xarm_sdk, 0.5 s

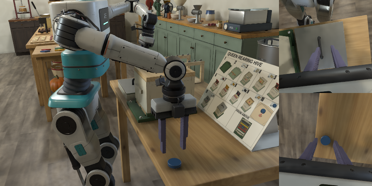R 443 -520 69, 0 1 -100, 94 35 0, 56. L 286 205 148, -24 -9 -97, -34 94 0, 38. Base. Camera 413 -1253 529, -9 93 -35, 100 8 -4
right.set_servo_cartesian([443.2, -520.3, 68.8, -179.9, -0.5, 110.3])
right.set_gripper_position(374)
left.set_servo_cartesian([286.4, 205.1, 148.3, -179.8, -15.1, -160.0])
left.set_gripper_position(253)
base.move(0.0, 0.0, 0.0)

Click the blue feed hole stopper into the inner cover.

right.set_servo_cartesian([446.0, -528.2, 64.8, -180.2, 0.0, 110.3])
left.set_servo_cartesian([286.3, 204.9, 148.4, -179.8, -15.1, -160.0])
base.move(-0.2, 0.0, 0.0)
